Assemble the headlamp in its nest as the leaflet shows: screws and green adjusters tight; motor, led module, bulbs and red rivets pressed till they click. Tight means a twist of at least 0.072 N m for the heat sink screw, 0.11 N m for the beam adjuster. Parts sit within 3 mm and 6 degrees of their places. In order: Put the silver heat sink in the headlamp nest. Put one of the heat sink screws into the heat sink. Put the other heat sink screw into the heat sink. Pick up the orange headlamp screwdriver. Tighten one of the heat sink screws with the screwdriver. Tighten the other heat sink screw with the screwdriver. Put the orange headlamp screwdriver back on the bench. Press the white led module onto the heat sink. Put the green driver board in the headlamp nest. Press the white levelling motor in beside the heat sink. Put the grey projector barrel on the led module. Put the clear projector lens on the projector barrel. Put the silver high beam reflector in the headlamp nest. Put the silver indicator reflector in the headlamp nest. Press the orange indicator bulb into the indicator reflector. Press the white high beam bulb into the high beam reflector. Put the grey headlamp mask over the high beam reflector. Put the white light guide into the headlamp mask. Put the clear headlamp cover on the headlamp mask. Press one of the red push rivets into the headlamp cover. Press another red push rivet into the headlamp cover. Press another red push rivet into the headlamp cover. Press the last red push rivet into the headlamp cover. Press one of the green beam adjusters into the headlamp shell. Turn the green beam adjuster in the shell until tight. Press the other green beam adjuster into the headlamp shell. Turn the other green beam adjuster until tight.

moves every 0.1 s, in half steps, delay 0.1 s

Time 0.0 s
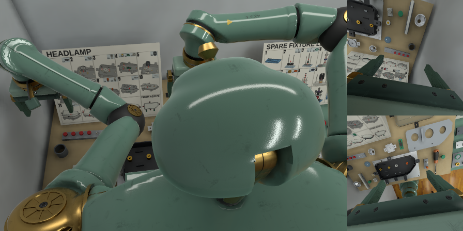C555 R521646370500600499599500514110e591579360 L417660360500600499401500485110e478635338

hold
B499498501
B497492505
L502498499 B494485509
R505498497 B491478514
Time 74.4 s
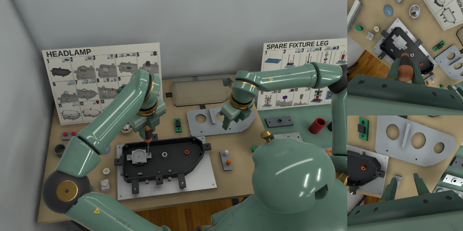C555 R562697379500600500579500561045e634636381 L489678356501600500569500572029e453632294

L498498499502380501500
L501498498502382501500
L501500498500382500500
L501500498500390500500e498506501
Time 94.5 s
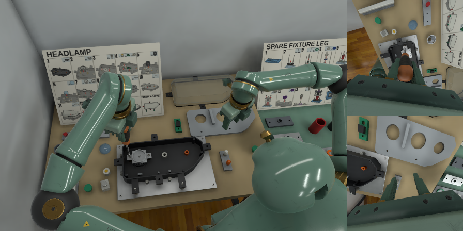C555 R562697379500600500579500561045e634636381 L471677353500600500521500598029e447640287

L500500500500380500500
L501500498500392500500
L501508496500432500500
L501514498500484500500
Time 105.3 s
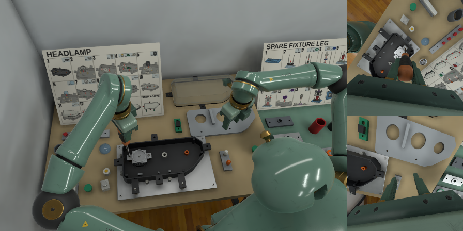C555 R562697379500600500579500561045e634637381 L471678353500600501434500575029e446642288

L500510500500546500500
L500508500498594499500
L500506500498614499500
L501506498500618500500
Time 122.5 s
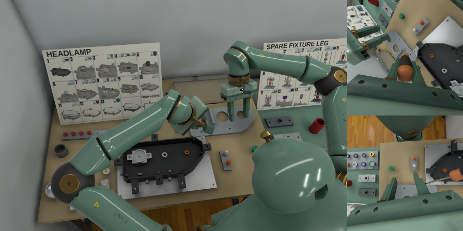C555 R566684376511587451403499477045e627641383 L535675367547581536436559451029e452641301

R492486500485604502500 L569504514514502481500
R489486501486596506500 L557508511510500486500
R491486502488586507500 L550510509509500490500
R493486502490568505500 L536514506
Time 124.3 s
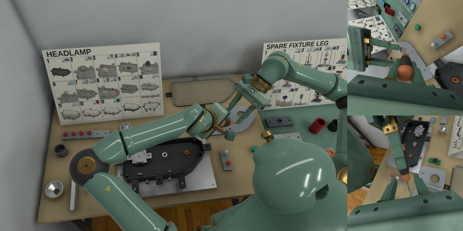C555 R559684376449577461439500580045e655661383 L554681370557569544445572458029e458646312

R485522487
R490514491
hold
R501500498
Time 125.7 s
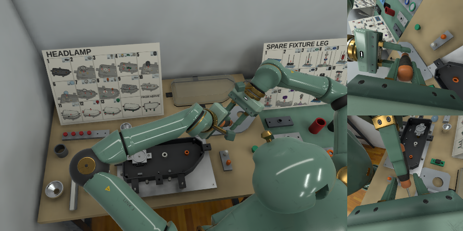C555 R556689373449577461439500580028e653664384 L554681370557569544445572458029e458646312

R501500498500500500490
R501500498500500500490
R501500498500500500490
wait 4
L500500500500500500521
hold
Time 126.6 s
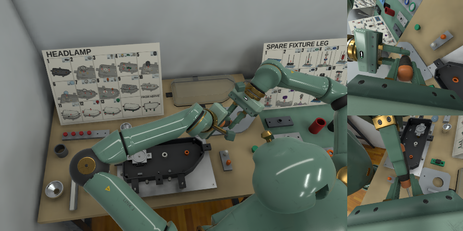C555 R556689373449577461439500580026e653664384 L554681370557569544445572458030e458646312

hold
L501498498
L496492493
L486480485
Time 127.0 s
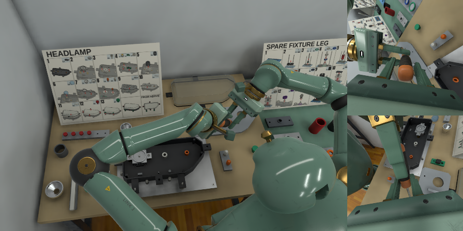C555 R556689373449577461439500580026e653664384 L553681370558569544445572458050e458646312

L470464474
L458448465
L439460461498500501500
L413490464494498507500
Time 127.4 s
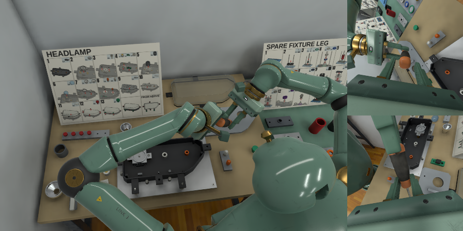C555 R556689373449577461439500580026e653664384 L544672364557569544445572458050e451645301

R500498500 L391522467488494513500
Re502500501 L380542468481490521500e468506426
R506494495502492501500 L376548467477488527500
R514488488502480499500 L374548467475488528500
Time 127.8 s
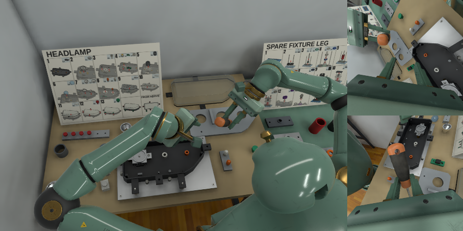C555 R556689373449577461439500579026e653664384 L522678358546579540440561449050e445647289

R522488482504464495500 L372550466473488527500
R528498477507448492500 L372550466474488526500
R532504476511430493500 L372548466472488525500
R537508475514412494500 L370548466471486527500e496500470
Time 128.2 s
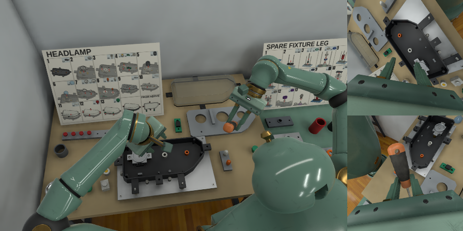C555 R561688369466580450417500556026e650661385 L494689351527592527435538434050e441649277

R538510478516402494500 L372548466471486527500e499496477
R540512478518398495500 L375548465472488525500
R539514482519398499500 L386546468475490522500
R536516486518396503500 L402546471478490518500
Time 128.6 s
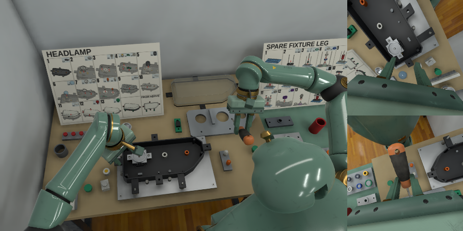C555 R569691365506587450401499486026e639652386 L467699345509599510437513423050e440650271

R533520489517396505500 L421546477483492514500
R528522492516398509500 L446546484491496508500
R525526495513396512500 L467540490496500505500
R518528497509398513500 L485530495499500504500
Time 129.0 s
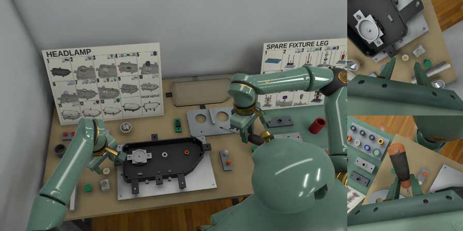C555 R576695363530593477440500420026e631643384 L452710341501600500440501420050e440653269

R513530498506396516500 L496518499
R509530497503396518500 L500508500
R507530496499398516500
R505532497495400515500
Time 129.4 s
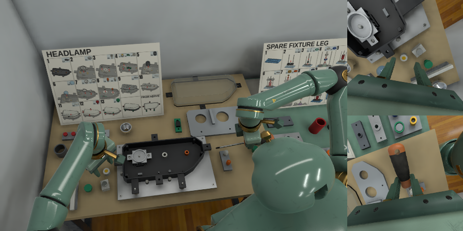C555 R579703362524597506524500403026e633639383 L451713341500600500440500420050e439655269

R501534498492398514500
R501534496488398513500
R500532494486400511500
R500532494487400509500
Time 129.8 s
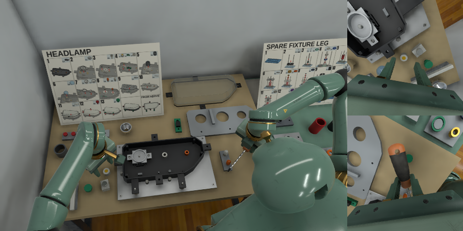C555 R579710361508599510580499440026e639642383 L451713341500600500440500420050e439655269

R500532494486408504500
R502532494487420502500
R501538496489440501500
R501546498494464500500
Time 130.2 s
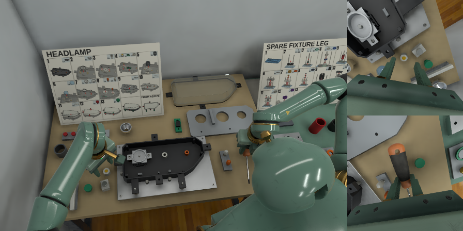C555 R579719360500600501600500505026e645649384 L451713341500600500440500420050e439655269

R501542498498484499500
R501530498500494500500
R501516498
R500508500
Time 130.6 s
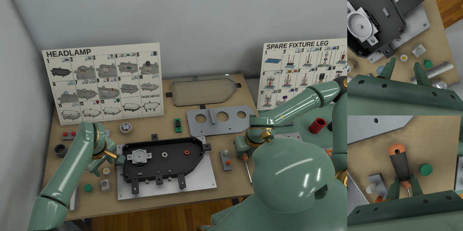C555 R579725360500600500599500513026e644652385 L451713341500600500440500420050e439655269

hold
hold
hold
L502512501500500500488
L503528503
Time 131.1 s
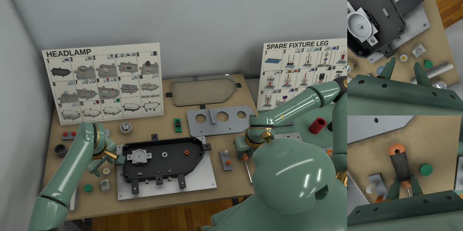C555 R579725360500600500599500513026e644652385 L451713341500600500440500420050e439655269

L501536504
L501538504
L501532502
L500522500
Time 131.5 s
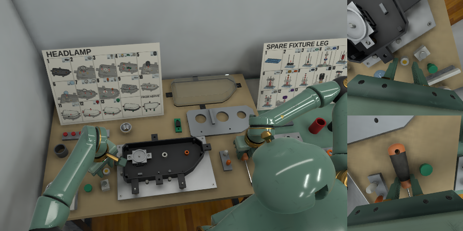C555 R579725360500600500599500513026e644652385 L451721341500600500440500420038e439657271

L500512500
hold
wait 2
R500500500500500500500
hold
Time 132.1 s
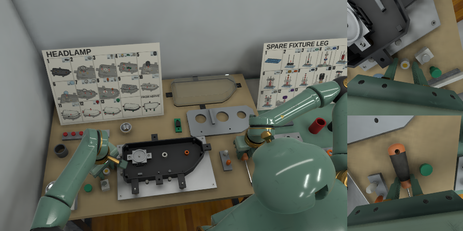C555 R579725360500600500599500513026e644652385 L451724341500600500440500420038e439658271

hold
hold
R501498498500500500500
hold
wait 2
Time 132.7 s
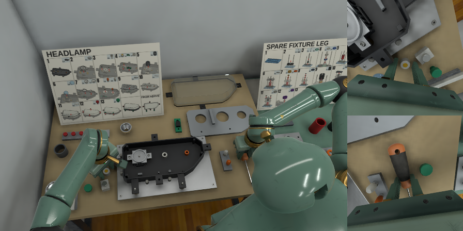C555 R579725360500600499599500514026e644652385 L451724342500600500440500420038e439658271

R500500500500500500514 L501498498500500500462
hold
hold
hold
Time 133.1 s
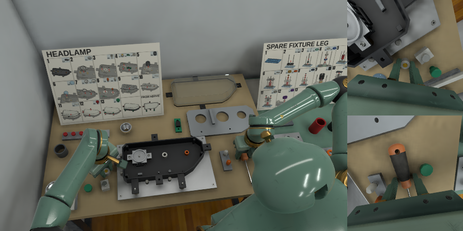C555 R579725360500600499599500514040e644652385 L451724341500600500440500420023e439658271

R502496499 L500498500
R502484499502502501500 L502488501
R499468502 L502474501
R490448505500504500500 L501462498
R474438511500516500500 L502456499
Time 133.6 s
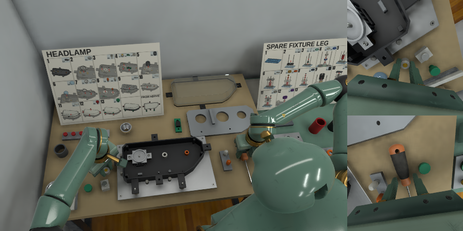C555 R579722360500600500599500513040e645650384 L452721342500600500440500420023e439657271

R440448528500542500500 L510448503
R409464546498566499500 L521444508
R394478556498580501500 L542452521
R389486557499588502500 L562462529
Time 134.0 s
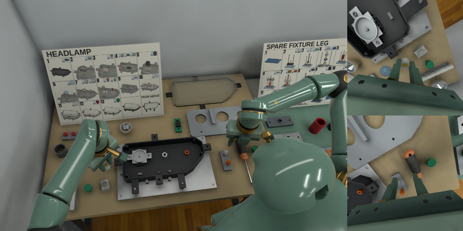C555 R563710368501600499597499476040e630645385 L455709343500600500440500420023e440652273

R387488558501590502500 L572472532
R387490558501592502500 L572482532
R389492557501590502500 L565492528
R394496554501584502500 L557496525
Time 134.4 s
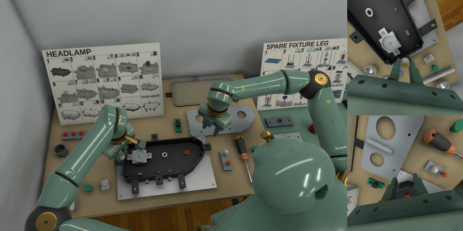C555 R542708380501600499567499426040e614646384 L468704349500600499440499420023e442649281

R407502547502572501500 L548504521
R419508541502558501500 L539514516
R438520532501536502500 L524520509
R460528523503518503500 L512522503
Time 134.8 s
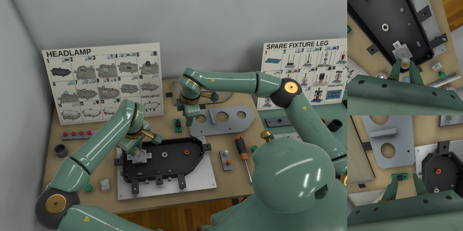C555 R521708390501600499518499402040e592650377 L479705354500600499440499420023e445648290

R480528513 L504518501502500501500
R493522504 L501512498
R500512500 L501504498
hold
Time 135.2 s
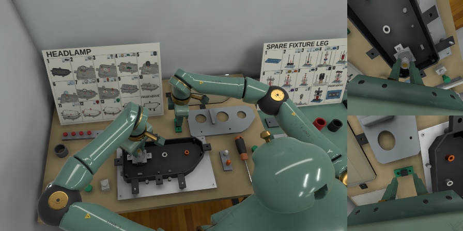C555 R516714393500600500510500401040e586655374 L480709354500600500440500420023e445650291

R502500501500500500500
hold
hold
R500500500500500500495 L501500498
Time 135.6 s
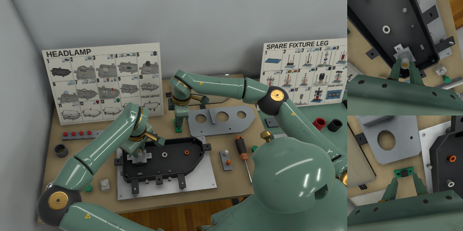C555 R516714394500600500510500401040e586655375 L480709354500600500440500420023e445650291

R500510500 L502504499
R499524502 L502512499
R501532502 L502520499
R501534502 L502524501
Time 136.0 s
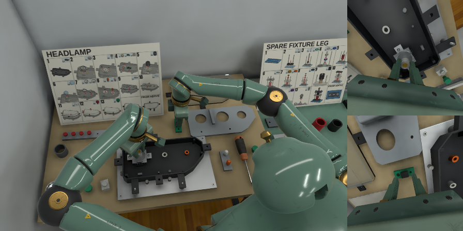C555 R516717394500600500510500401035e585657375 L480711354500600500440500420023e445651291

R500528500 L500522500
R500520500 L501518498
R500510500 L501514498
hold
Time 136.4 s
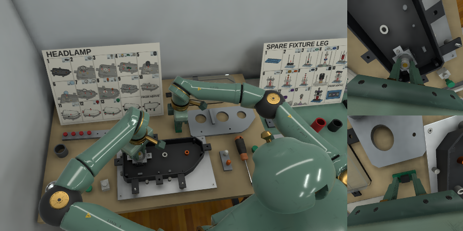C555 R516723394500600500510500401035e585661375 L481715354500600501440500420023e444653292

L501502498
L501498498
hold
hold
